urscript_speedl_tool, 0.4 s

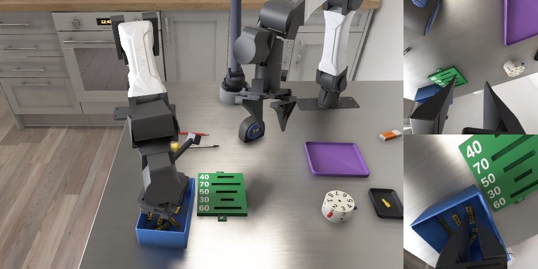R -59 568 480, 8 100 -3, 94 -8 -34, 15. L 164 471 628, -4 91 -42, 81 -22 -54, 56. Camera 595, -1 62 78, 100 1 0

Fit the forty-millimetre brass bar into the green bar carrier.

speedl(in_tool([-0.004, 0.000, 0.026, 0.00, 0.01, 0.00]), a=5) # right
rq_move(203) # right
speedl(in_tool([0.000, 0.000, 0.000, 0.00, 0.00, 0.00]), a=5) # left
rq_move(66) # left
